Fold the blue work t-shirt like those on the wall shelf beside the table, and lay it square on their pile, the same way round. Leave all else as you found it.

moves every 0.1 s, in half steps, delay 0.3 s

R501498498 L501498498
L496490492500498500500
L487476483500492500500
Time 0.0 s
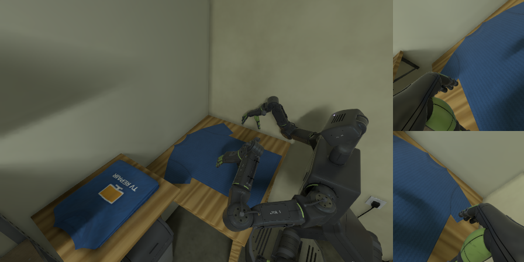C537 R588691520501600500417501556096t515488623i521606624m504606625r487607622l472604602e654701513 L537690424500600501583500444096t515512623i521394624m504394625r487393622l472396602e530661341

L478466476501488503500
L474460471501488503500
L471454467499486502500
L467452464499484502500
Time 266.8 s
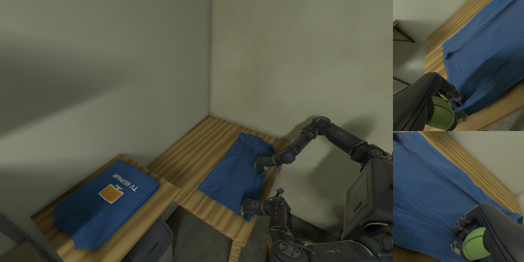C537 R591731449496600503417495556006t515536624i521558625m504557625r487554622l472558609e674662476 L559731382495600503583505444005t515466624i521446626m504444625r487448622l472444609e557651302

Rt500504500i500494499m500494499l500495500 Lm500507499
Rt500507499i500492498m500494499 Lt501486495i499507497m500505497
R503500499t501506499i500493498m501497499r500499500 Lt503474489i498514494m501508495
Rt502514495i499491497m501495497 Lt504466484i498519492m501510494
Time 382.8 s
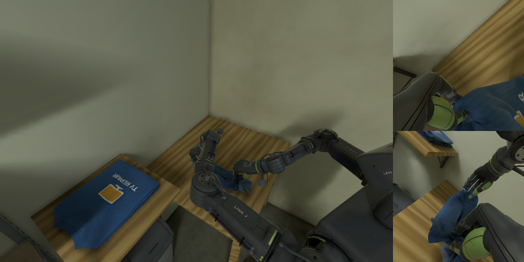C537 R542686401483598511415479549003t515532625i521550626m503551625r488549622l472549609e641640418 L498686432512599491578486439003t516467625i522449626m506449626r488452622l473452610e502626344

R505460512502500507500 L505462510502500501500
R505458512502502507500 L506458513504502501500
R505458510501502509500 L505456512506502502500
R505456510501500509500e516478503 L505454512510502503500
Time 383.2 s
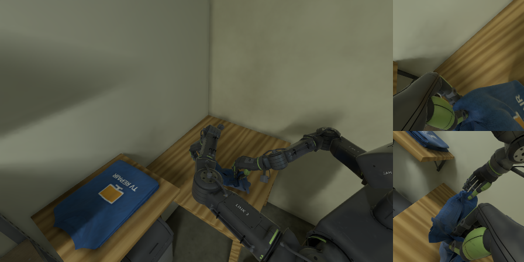C537 R543681403480597512416477549003t515533625i521550626m503551625r488549622l472549609e643638419 L499681434512599492578486439003t516467625i522449626m506449626r488452622l473452610e504623346

R504452514501500509500 L506452513511502504500
R504450514501502509500 L506450513513504504500
R504452514501502509500 L506452514513504504500
R502448513501502509500 L506448514515504505500
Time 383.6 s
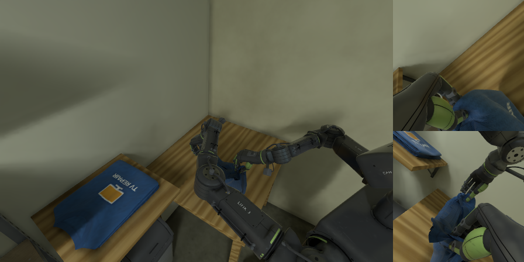C537 R543672406473595513418470549003t515533625i521550626m503551625r488549622l472549609e647635419 L500671438510599496577489437003t516467625i522449626m506449626r488452622l473452610e505620347

R502448513501502509500t504535485 L506444514515504505500
R502446513503502509500 L506444514515504505500e506476502
R502444513503502509500 L505444516515504505500
R502442513503502511500 L505444516515504505500
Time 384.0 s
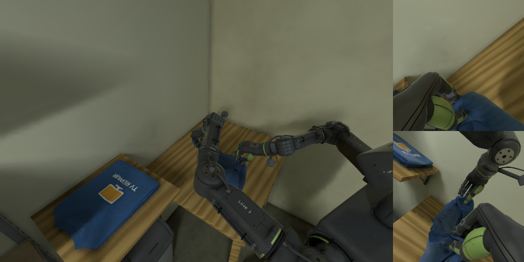C537 R543662410468594514420465550003t515533625i521550626m503551625r488549622l472549609e650631420 L500662441507600504576497435003t516467625i522449626m506449626r488452622l473452610e505616346

R501442515503502511500m502491496e513478500 L503442516517504506500
R500442515503504511500 L503442516517504506500e506484502
R500444513503504511500 L504442514515506505500
R500440513503502511500 L503438516517506506500
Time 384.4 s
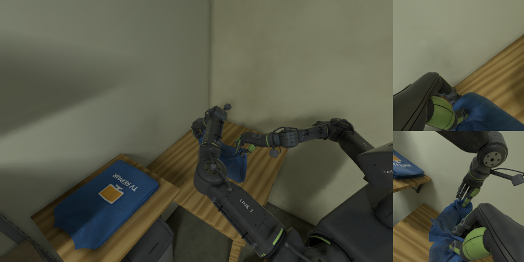C537 R543649414460590517425458550003t515533625i521550626m503551625r488549622l472549609e652628420 L501649446504599516573508432003t516467625i522449626m506449626r488452622l473452610e506611345

R500446513503502509500 L503446516518504504500
R498440512503504511500 L503442516518504504500
R496442511503504511500 L504442514517506506500
R496442511503502511500 L502444513517506506500
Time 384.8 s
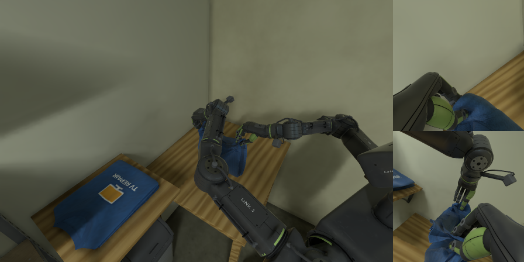C537 R543637417453586519429451551003t515533625i521551626m504551626r488549622l472549609e654623420 L502637451501596528570520431003t516467625i522449626m506449626r488452622l473452610e506607344

R497442510503502511500 L502442513516506503500
R498444512503504511500 L502444513516504503500e513484506
R498446512505504510500 L502446513518504504500e511484506
R498446512505502510500 L500446513518504504500
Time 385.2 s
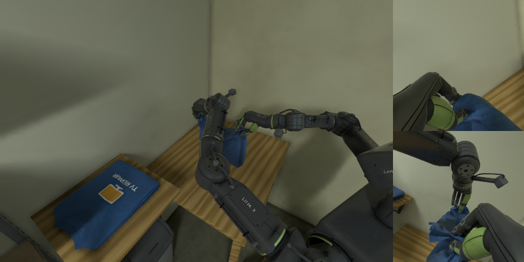C537 R542624421447582522435444551003t515533625i521551626m504552626r488549622l472549609e654619419 L502624455499592540566531432003t517467625i522449626m506449626r488452622l473452610e507605344

R497448510503502509500 L500446513516504503500
R497448510503502509500e495480496 L500450513516504503500
R495450509503502509500 L501452511516504503500i496520491
R495452509503502509500 L499452510514504502500
